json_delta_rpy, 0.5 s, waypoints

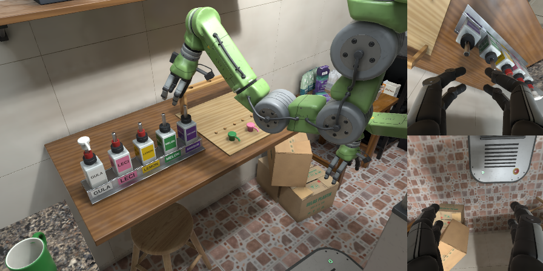R 252 -188 713, 0 0 -100, 0 100 0, 126, tips 18 -74 147, 18 74 147, -18 74 147, -18 -74 147. L 541 416 1138, 31 30 -90, -66 75 2, 34, tips 18 25 147, 18 -25 147, -18 -25 146, -18 25 146. Base. Camera -244 773 1584, 70 -41 -58, -53 -85 -3

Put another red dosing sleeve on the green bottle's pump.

{"right": {"position": {"x": 0.0, "y": 0.1, "z": 0.1}, "rotation": {"roll": 0.0, "pitch": -0.1, "yaw": 0.0}}, "left": {"position": {"x": 32.7, "y": -195.8, "z": -37.8}, "rotation": {"roll": -0.6, "pitch": -0.3, "yaw": -23.7}, "thumb": {"thumb_x": 0.0, "thumb_y": 0.1, "thumb_z": 0.0}, "index": {"index_x": 0.0, "index_y": -0.1, "index_z": -0.1}, "middle": {"middle_x": 0.0, "middle_y": -0.1, "middle_z": -0.1}, "ring": {"ring_x": 0.0, "ring_y": 0.0, "ring_z": -0.1}}}
